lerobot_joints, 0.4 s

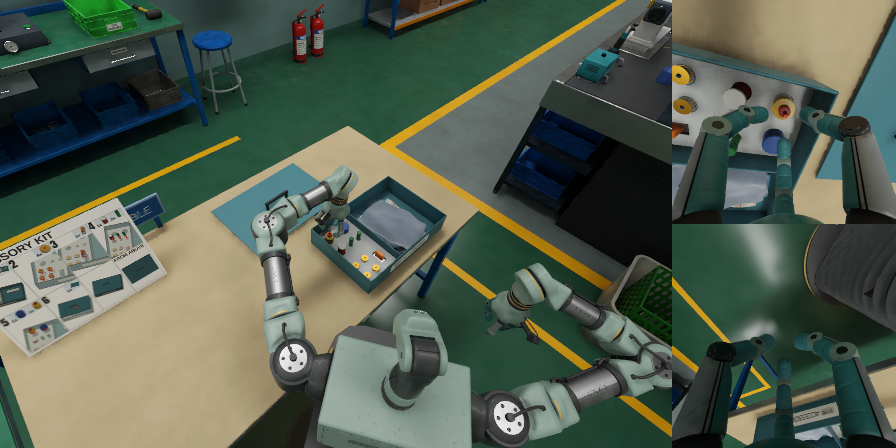R joints 98 64 -76 136 -118 128 119, 330 -282 149, 0 0 -100, 1 100 0, 27, tips 0 -21 146, 19 11 147, -19 11 147. L joints 93 33 -87 73 -137 125 98, 592 259 97, -2 10 -99, -21 97 11, 42, tips 0 29 147, 25 -14 147, -25 -15 147. Torso joints 261. Base. Camera -182 113 1062, 63 11 -77, 23 -97 5
{"right_j1.pos": 98.5, "right_j2.pos": 64.2, "right_j3.pos": -76.1, "right_j4.pos": 135.9, "right_j5.pos": -117.6, "right_j6.pos": 127.6, "right_j7.pos": 119.1, "right_grip.pos": 19, "right_thumb_x.pos": 0.0, "right_thumb_y.pos": -20.9, "right_thumb_z.pos": 146.5, "right_index_x.pos": 18.5, "right_index_y.pos": 10.5, "right_index_z.pos": 146.6, "right_middle_x.pos": -18.9, "right_middle_y.pos": 11.0, "right_middle_z.pos": 146.9, "left_j1.pos": 93.4, "left_j2.pos": 33.0, "left_j3.pos": -86.7, "left_j4.pos": 73.1, "left_j5.pos": -136.6, "left_j6.pos": 125.1, "left_j7.pos": 97.9, "left_grip.pos": 29, "left_thumb_x.pos": 0.0, "left_thumb_y.pos": 28.9, "left_thumb_z.pos": 147.0, "left_index_x.pos": 25.2, "left_index_y.pos": -14.4, "left_index_z.pos": 146.8, "left_middle_x.pos": -24.8, "left_middle_y.pos": -14.6, "left_middle_z.pos": 146.8, "t1.pos": 260.6, "forward.pos": 0.0, "left.pos": 0.0, "turn_left.pos": 0.0}

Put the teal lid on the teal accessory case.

{"right_j1.pos": 98.5, "right_j2.pos": 64.2, "right_j3.pos": -76.1, "right_j4.pos": 135.9, "right_j5.pos": -117.6, "right_j6.pos": 127.6, "right_j7.pos": 119.1, "right_grip.pos": 19, "right_thumb_x.pos": 0.0, "right_thumb_y.pos": -20.7, "right_thumb_z.pos": 146.5, "right_index_x.pos": 18.7, "right_index_y.pos": 10.5, "right_index_z.pos": 146.6, "right_middle_x.pos": -18.8, "right_middle_y.pos": 11.0, "right_middle_z.pos": 146.9, "left_j1.pos": 94.3, "left_j2.pos": 33.5, "left_j3.pos": -86.7, "left_j4.pos": 72.8, "left_j5.pos": -135.9, "left_j6.pos": 125.1, "left_j7.pos": 95.9, "left_grip.pos": 35, "left_thumb_x.pos": 0.0, "left_thumb_y.pos": 32.4, "left_thumb_z.pos": 147.0, "left_index_x.pos": 28.1, "left_index_y.pos": -16.4, "left_index_z.pos": 146.8, "left_middle_x.pos": -28.3, "left_middle_y.pos": -16.6, "left_middle_z.pos": 146.8, "t1.pos": 260.6, "forward.pos": 0.0, "left.pos": 0.0, "turn_left.pos": 0.0}
